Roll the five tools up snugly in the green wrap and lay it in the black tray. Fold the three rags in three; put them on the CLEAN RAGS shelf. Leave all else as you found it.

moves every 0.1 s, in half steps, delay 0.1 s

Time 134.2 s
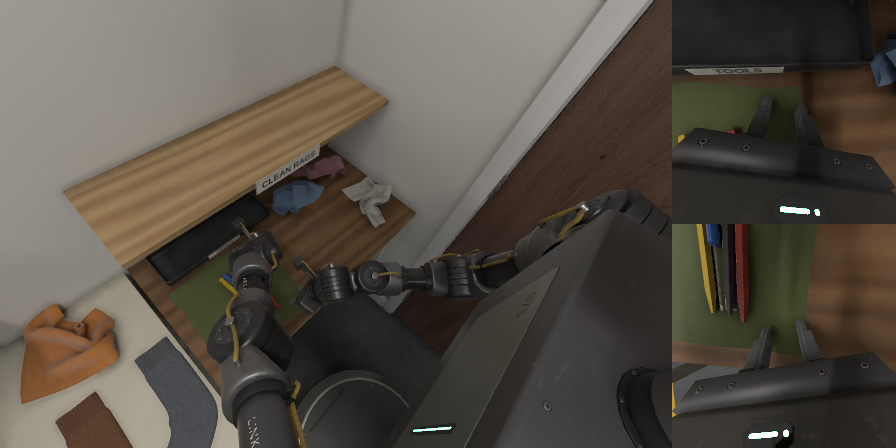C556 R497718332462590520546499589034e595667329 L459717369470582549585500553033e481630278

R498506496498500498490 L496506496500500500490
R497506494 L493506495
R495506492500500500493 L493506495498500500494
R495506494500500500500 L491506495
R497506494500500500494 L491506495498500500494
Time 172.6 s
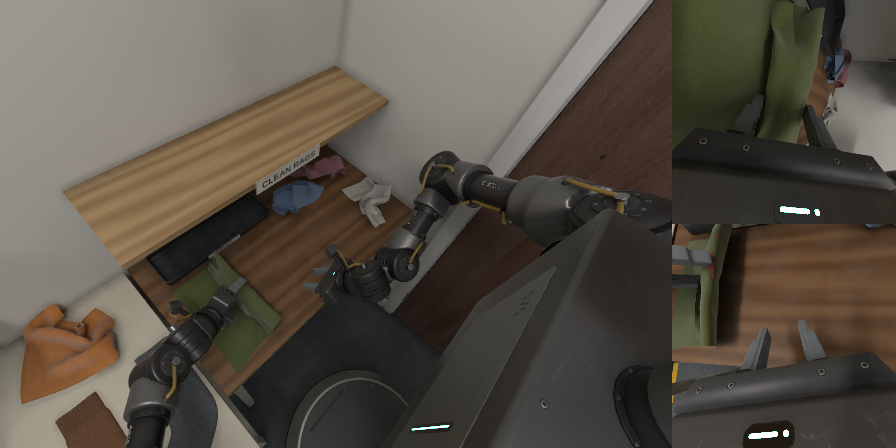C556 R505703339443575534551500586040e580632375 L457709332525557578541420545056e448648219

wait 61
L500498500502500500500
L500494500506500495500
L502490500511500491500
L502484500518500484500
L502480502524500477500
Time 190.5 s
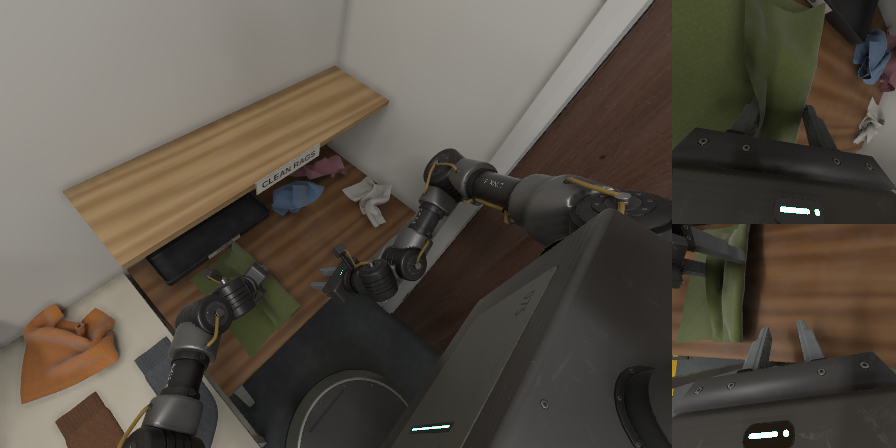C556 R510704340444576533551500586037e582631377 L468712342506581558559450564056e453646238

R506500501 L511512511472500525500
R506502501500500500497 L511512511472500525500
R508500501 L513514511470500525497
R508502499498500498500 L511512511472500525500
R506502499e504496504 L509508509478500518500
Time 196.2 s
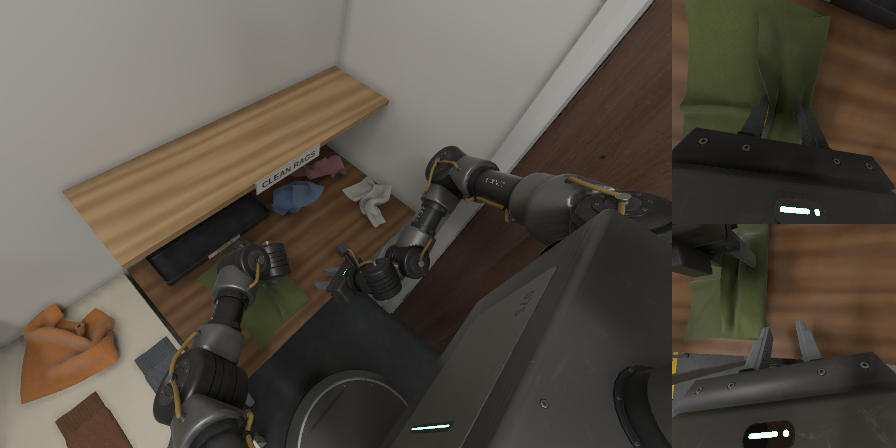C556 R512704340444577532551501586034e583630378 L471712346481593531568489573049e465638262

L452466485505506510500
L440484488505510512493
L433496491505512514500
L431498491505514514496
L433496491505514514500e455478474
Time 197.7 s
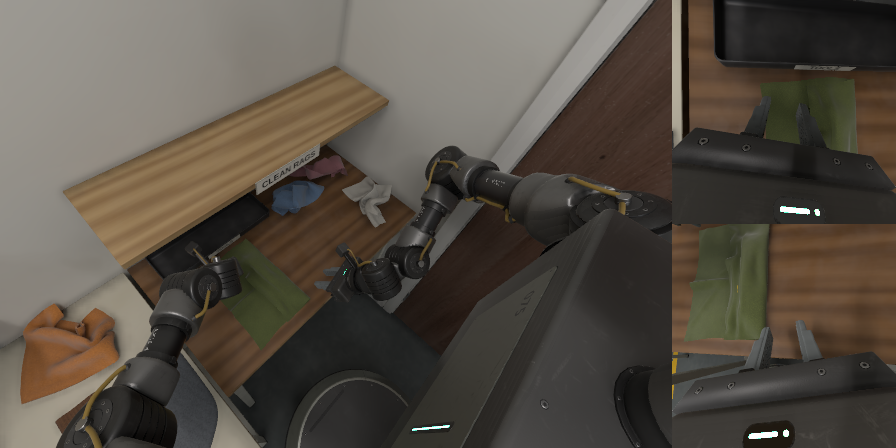C556 R512704340444577532551501586034e583630378 L440705340469584544582500558037e444631248

R473500471495498492500 L496502502502502500500
R464500463495498490500e539566454 L494502503502502502500
R462498464495496488500e535582432 L494502503
R460498462495496488500e529596409 L494502505500502500500
R456500460495498488500e510600384 L494502505502502500500
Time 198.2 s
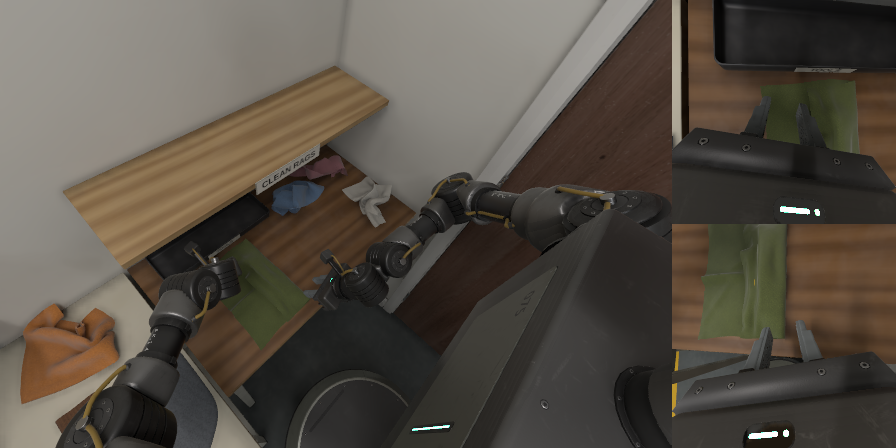C556 R505704333449582528549500587034e589642369 L439706341469583545582500557037e444631248

R447504449495498488500e481590371 L492502503502502502500
R436506442495498488500e452564384 L490504503502504502500
R431508439495498490500e432538406 L488504505
R430508441495500492500 L490504505
R432508441497500492500 L493504507502502502500
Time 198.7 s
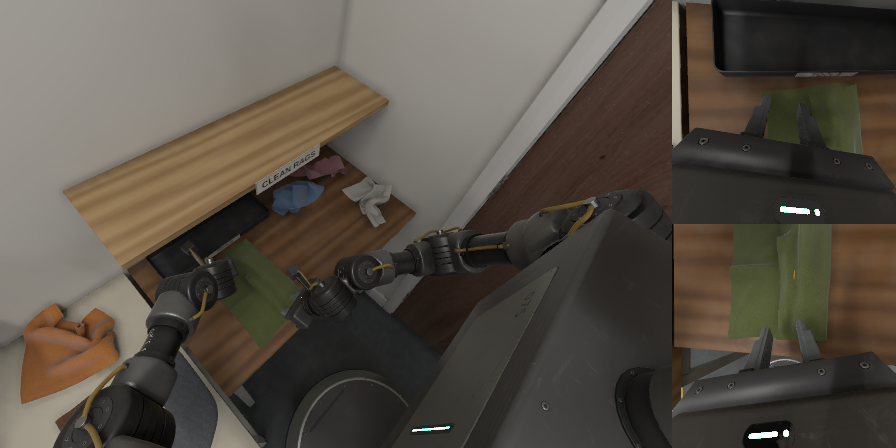C556 R488706318458588523547500588034e579662338 L437707343469583547584500555037e444630249

R438506446497500492500 L492504505502504502500
R447504449497498494500 L492504503
R458504462498498496500 L494502503
R471502473498498496500 L496500504
R484502486498500498500 L498500502
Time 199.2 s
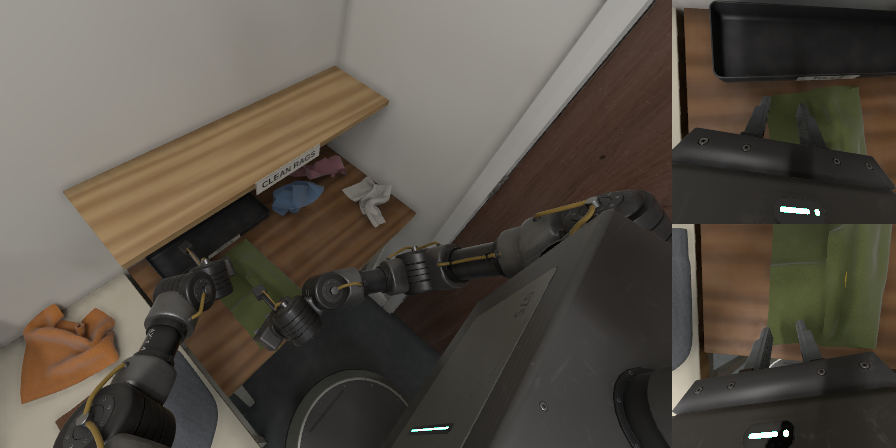C556 R476708307462590520547500589034e565662327 L435708344470582549585500553037e444630249

hold
hold
hold
R500498500 L500498500
Re500508496 Le494500499
R500498500e501520488 Le492506499
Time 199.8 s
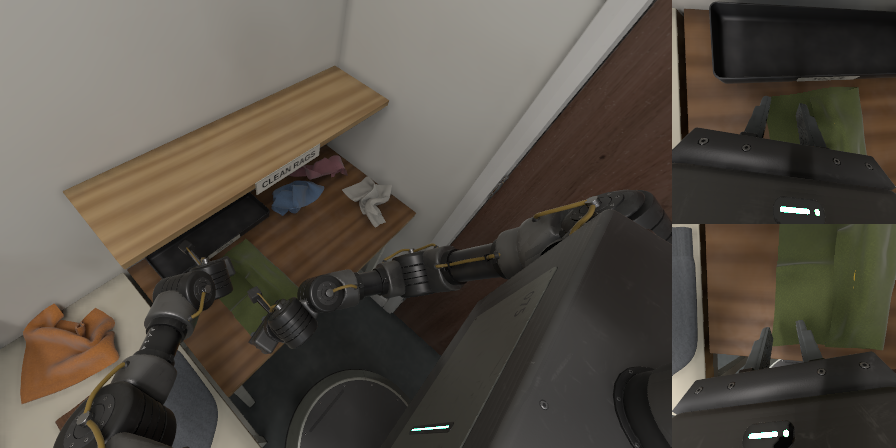C556 R475708306462591520547500588034e564662327 L435708344470582549584500554037e444630249

Re502532480 Le487514495
Re503542474 Le487520495
Re503546472 Le487524495
Re501544470 Le487524495
R500500500e499540472 L500500500e490522497
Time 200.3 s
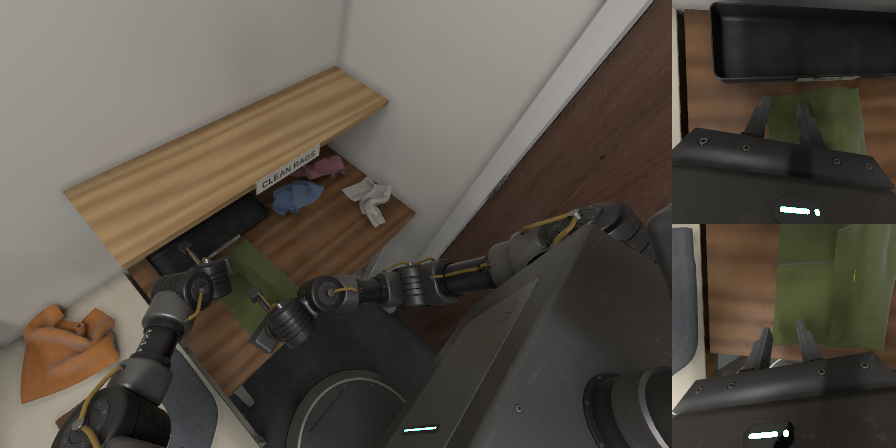C556 R475708306462591520547500588034e565670322 L435708344470582549584500553037e442634248

Re498532478 Le492518499
R500502500
hold
hold
hold
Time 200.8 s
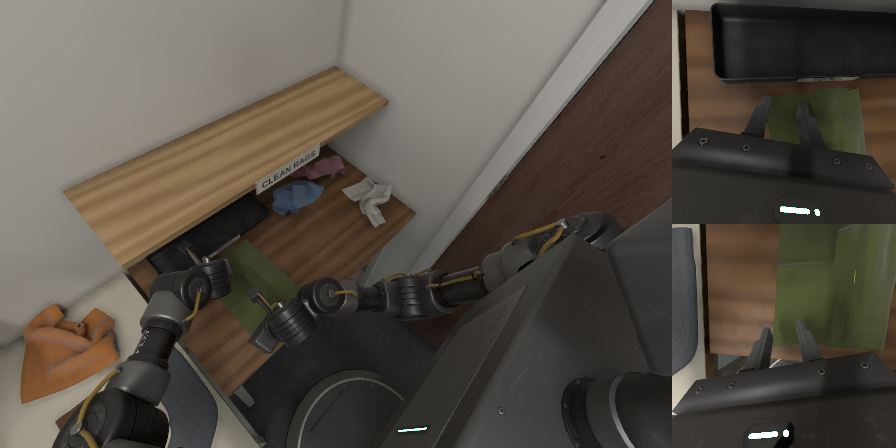C556 R475708306462591520547500588034e564676318 L435708344469582549584500554037e440637248

hold
L500502500
R500506500 L500506500
R502512500 L500512500
R502522500 L502520500500502502500
R500526500 L500526500
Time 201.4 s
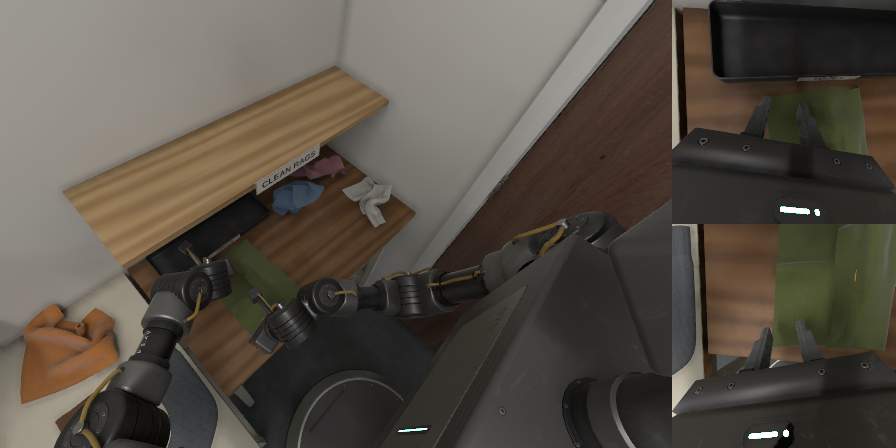C556 R475709306462590520547500588034e565675320 L435709344470582549584500554037e441638248

R500526500 L500526498
R502522502 L500522498
R502518500 L502516500
R502512500 L502510500
R500506500 L500504500
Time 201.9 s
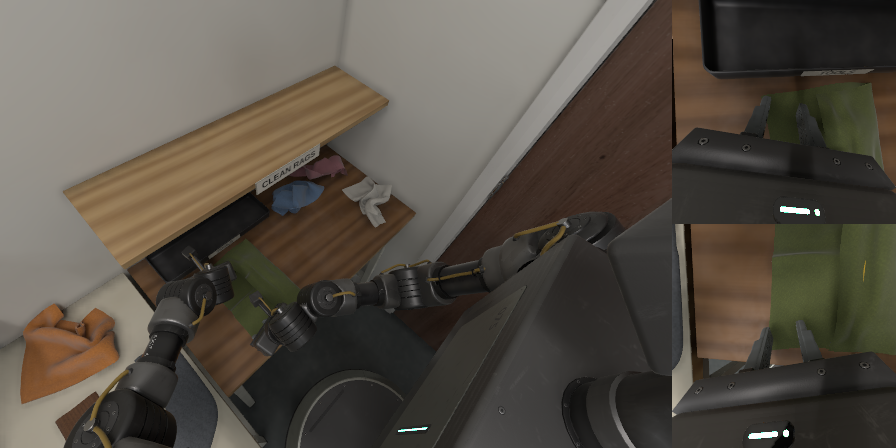C556 R475715306462591520547500588034e565674324 L435715344469582549585500553037e442640248

hold
hold
hold
L502502500
R500502500 L502504500
R502506500 L500506500
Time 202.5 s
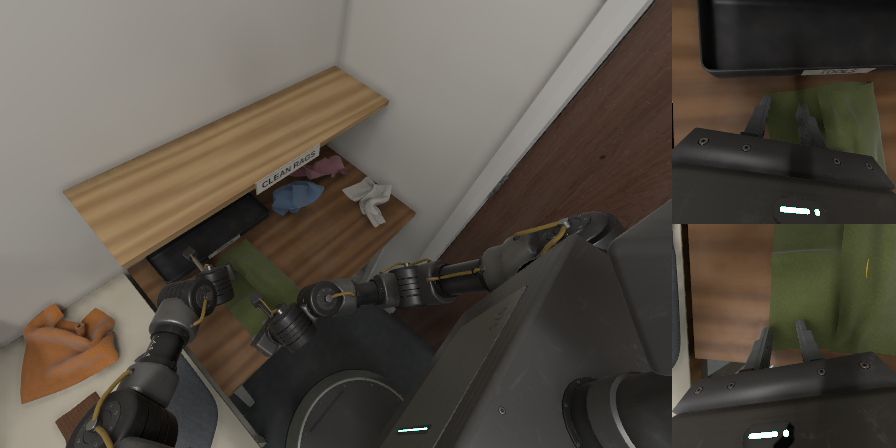C556 R475716306462591520547500588034e565674324 L435715344469582549585500553037e442641248

R502508502 L500508500
R500508502 L502508502
R500506502 L502506502
R500504500 L500504502
hold
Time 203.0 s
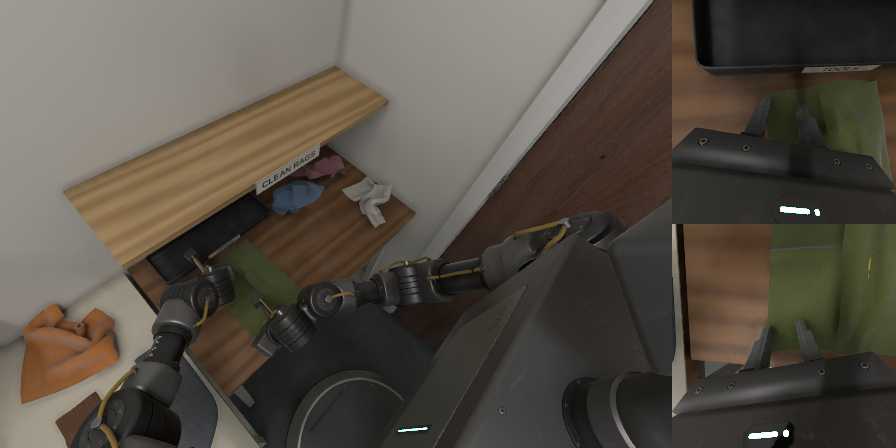C556 R475717307462591520547500588034e565674326 L435717344469582549585500553037e443641249

R500502498 L500502500500500500497
hold
hold
R500500500500500498503
hold
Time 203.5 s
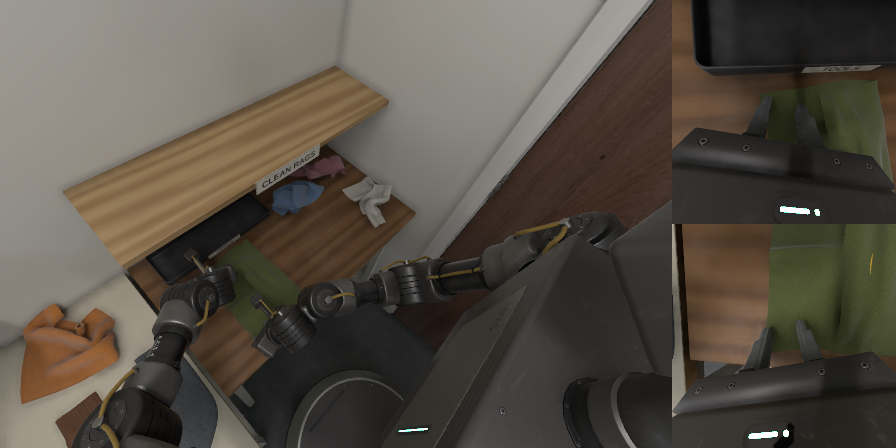C556 R475718306462590520547500588034e565674326 L435717344469582549585500553034e443641249

R500500500
R500500502500500500503
R500500502500500500497 L500502500500500500503
hold
R500500500
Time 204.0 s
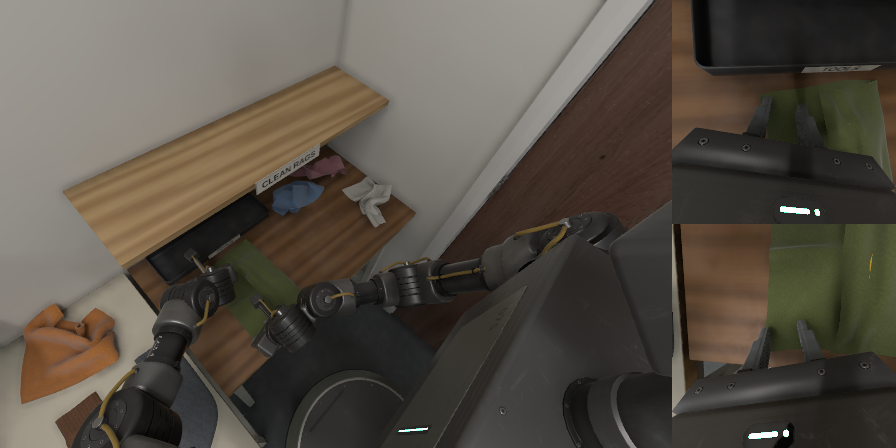C556 R475718306463591520547500588034e565674325 L435717344469581549585500553034e443641249

hold
L500502498500500500497
hold
R500500500500500500503
L500502500
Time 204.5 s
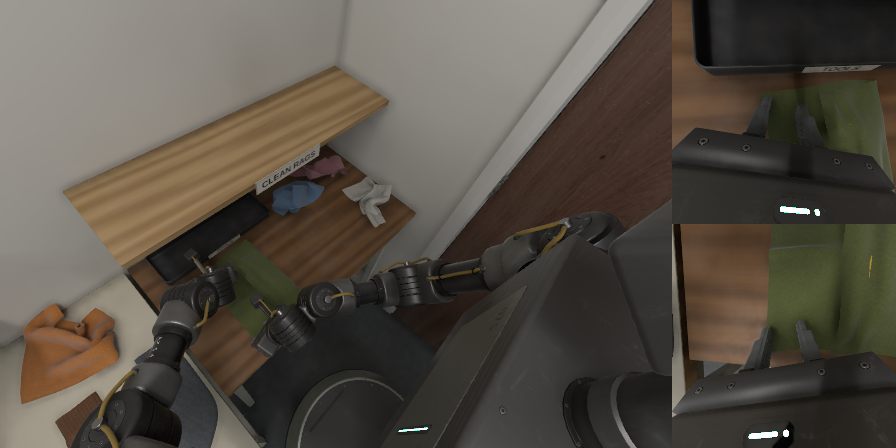C556 R475718306463591520547500588034e565674325 L435717344469581549585500553034e443641248

hold
R500502500
R500504500 L500504500
R500506500500500500497 L500504500500500498503
L500504500498500498497
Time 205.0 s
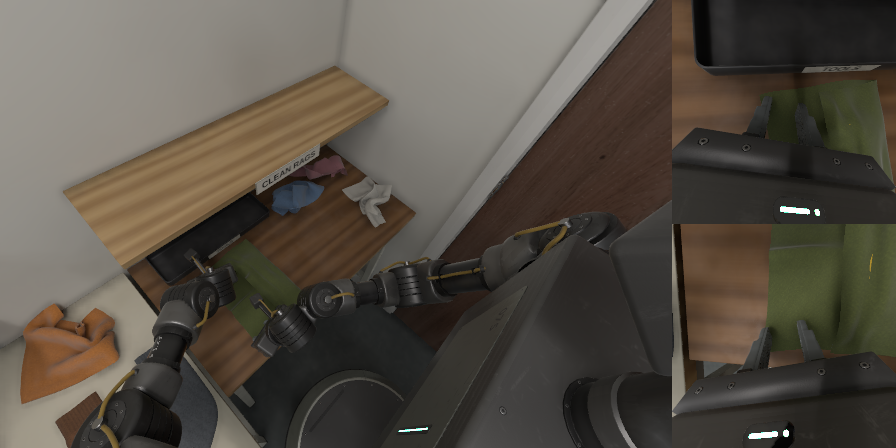C556 R475718306463591520547500588037e565674325 L435717344469581549585500553034e443641248

R502506502
R502506504500500500497 L500506502500500500490
L502506504
R502506504500500500497 L502506504500500500493
R504506504 L502504504
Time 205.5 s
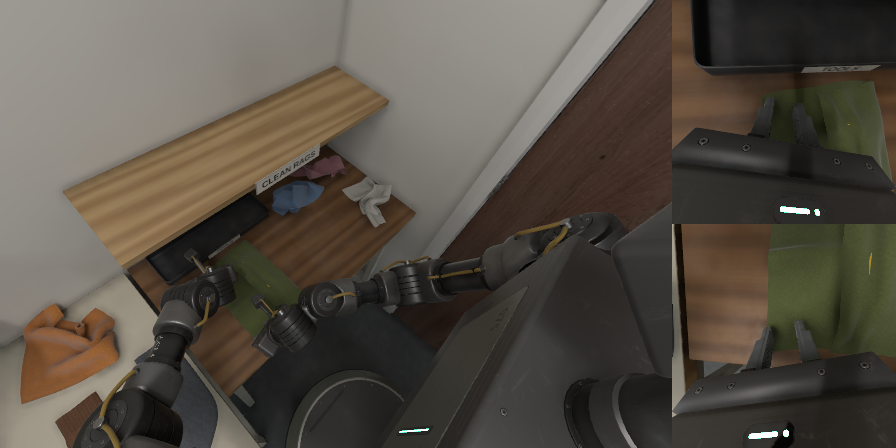C556 R476718306462590520547500588031e565674326 L436717344469581549585500553027e443641249

R504506504500500498497 L502504502498500500495
R505506506 L502506504
R502506504500500498497 L502506504500500498492
R505506506 L502506504500500498492
R505506506500500500497 L502504504500500500495
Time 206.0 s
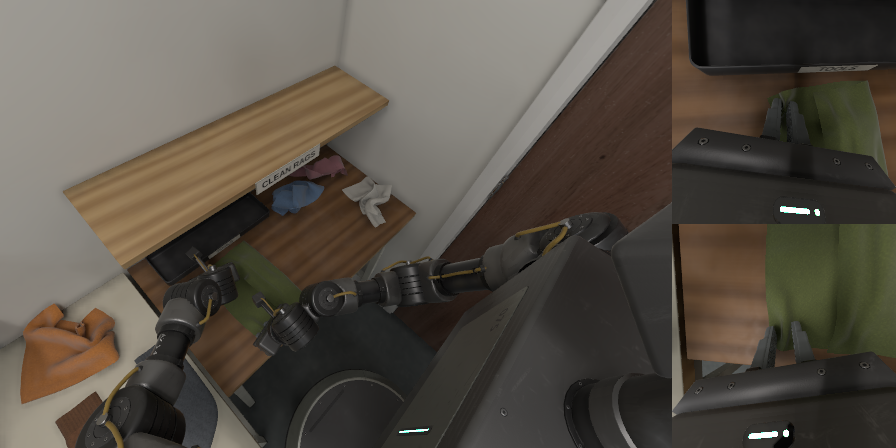C556 R476718307462591520547500589022e566674326 L436717345469581549585500553006e444641250

R505506508 L502506504
R505506506500500498497 L502506504
hold
R502506502500500498497 L502504502
hold
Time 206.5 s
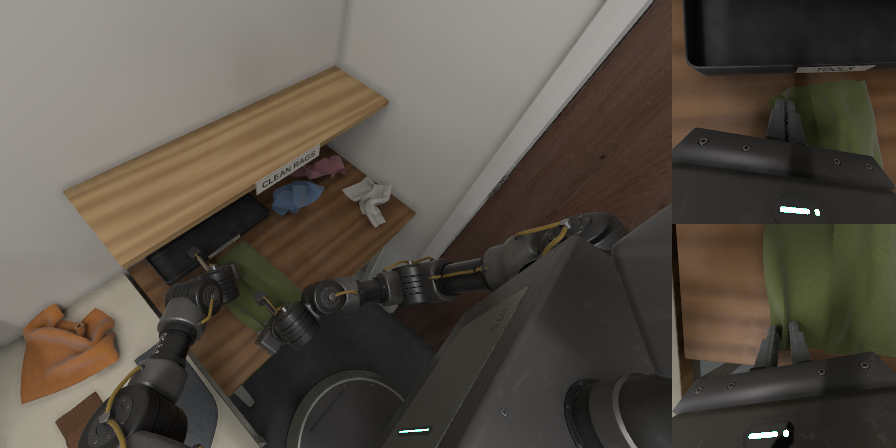C556 R477718308462591519547500589014e567675326 L437717345469581549585500553002e445642250

R500506502500500500497 L500506502
hold
R500506502500500498497
hold
R500506502500500498497
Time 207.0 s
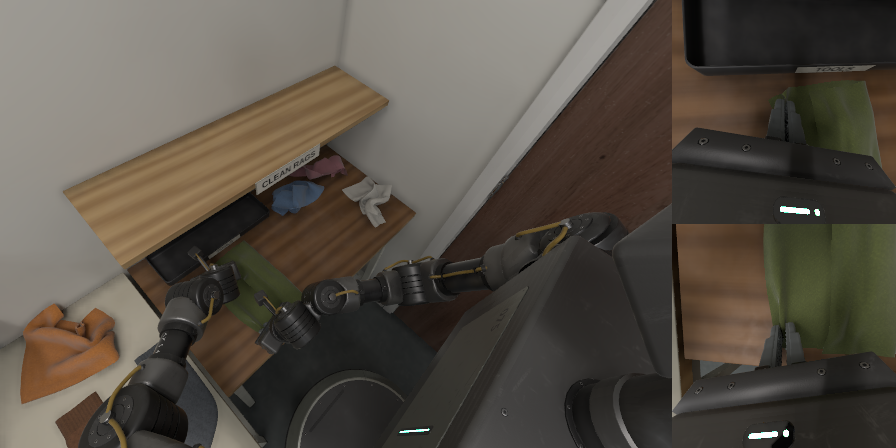C556 R477718308462591519547500589008e567675326 L437717346469581549585500553002e445642250

hold
hold
hold
R502498502502500500500 L502498502
R504490504 L502490502500500500500
R505478506502500502500 L505478506502500502500
